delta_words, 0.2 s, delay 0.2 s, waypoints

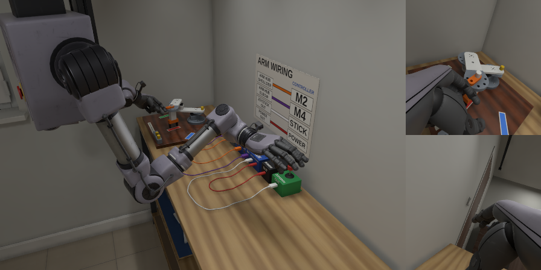R 231 490 747, 59 67 -45, 29 -70 -66, 96, tips 15 -12 123, 26 105 124, 5 106 125, -16 106 122, -40 102 103. L -215 576 1385, 70 70 -15, -6 -16 -99, 12, tips 15 -28 125, 22 -65 126, 5 -44 75, -11 -40 66, -27 -38 60. Base. Camera 707, -2 46 89, 100 4 0

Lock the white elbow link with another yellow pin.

R near 1 tipaway 0i500500500r500500500 L left 39 down 85 near 33 tipnear 1 ccw 2 tipright 4t500500500i500500500m500500499r500501499l500500500 B500500500
